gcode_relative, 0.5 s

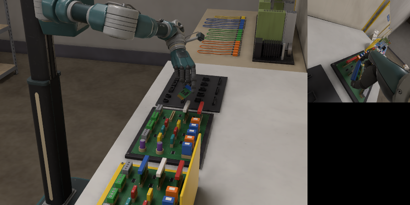R 565 -129 115, 13 -19 -97, 48 -85 23, 48, tips 13 5 124, 15 91 125, 6 45 63, -10 42 56, -22 41 51. Base. Camera 792 -1431 697, -24 87 -44, 96 26 0

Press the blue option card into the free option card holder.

G91 G1 X-18.8 Y-19.1 Z0.8 A10.1 B-16.5 C-8.3 S32.8
